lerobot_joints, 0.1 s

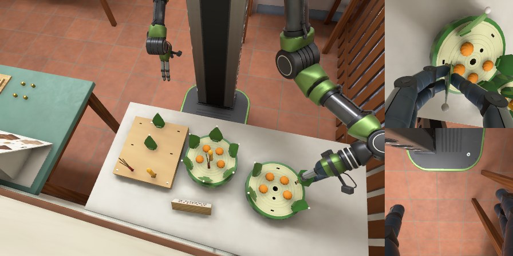R joints -6 -49 110 0 -102 1, 33 -225 742, -1 0 -100, 100 10 -1, 126, tips 0 -75 146, 12 74 147, -12 74 147. L joints 42 19 80 59 -105 92, 521 434 920, 15 -27 -95, 48 -82 31, 0, tips 0 9 144, 12 -7 146, -12 -8 146. Torso joints 697. Base. Camera 774 187 1713, -39 -19 -90, -25 96 -9
{"right_j1.pos": -6.3, "right_j2.pos": -48.6, "right_j3.pos": 109.8, "right_j4.pos": 0.5, "right_j5.pos": -101.8, "right_j6.pos": 0.7, "right_grip.pos": 100, "right_thumb_x.pos": 0.0, "right_thumb_y.pos": -74.9, "right_thumb_z.pos": 145.6, "right_index_x.pos": 11.5, "right_index_y.pos": 73.7, "right_index_z.pos": 146.7, "right_middle_x.pos": -11.5, "right_middle_y.pos": 73.7, "right_middle_z.pos": 146.7, "left_j1.pos": 41.7, "left_j2.pos": 18.6, "left_j3.pos": 80.2, "left_j4.pos": 59.3, "left_j5.pos": -104.7, "left_j6.pos": 91.6, "left_grip.pos": 0, "left_thumb_x.pos": 0.0, "left_thumb_y.pos": 9.1, "left_thumb_z.pos": 144.4, "left_index_x.pos": 11.5, "left_index_y.pos": -7.4, "left_index_z.pos": 146.3, "left_middle_x.pos": -11.5, "left_middle_y.pos": -8.3, "left_middle_z.pos": 146.0, "t1.pos": 696.6, "forward.pos": 0.0, "left.pos": 0.0, "turn_left.pos": 0.0}

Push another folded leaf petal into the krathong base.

{"right_j1.pos": -6.3, "right_j2.pos": -48.6, "right_j3.pos": 109.8, "right_j4.pos": 0.4, "right_j5.pos": -101.8, "right_j6.pos": 0.6, "right_grip.pos": 100, "right_thumb_x.pos": 0.0, "right_thumb_y.pos": -74.8, "right_thumb_z.pos": 145.6, "right_index_x.pos": 11.5, "right_index_y.pos": 73.6, "right_index_z.pos": 146.8, "right_middle_x.pos": -11.5, "right_middle_y.pos": 73.6, "right_middle_z.pos": 146.8, "left_j1.pos": 41.6, "left_j2.pos": 18.3, "left_j3.pos": 79.7, "left_j4.pos": 59.1, "left_j5.pos": -104.3, "left_j6.pos": 90.9, "left_grip.pos": 0, "left_thumb_x.pos": 0.0, "left_thumb_y.pos": -15.0, "left_thumb_z.pos": 131.4, "left_index_x.pos": 11.5, "left_index_y.pos": 14.2, "left_index_z.pos": 134.6, "left_middle_x.pos": -11.5, "left_middle_y.pos": 13.6, "left_middle_z.pos": 134.0, "t1.pos": 696.5, "forward.pos": -0.1, "left.pos": 0.0, "turn_left.pos": 0.0}
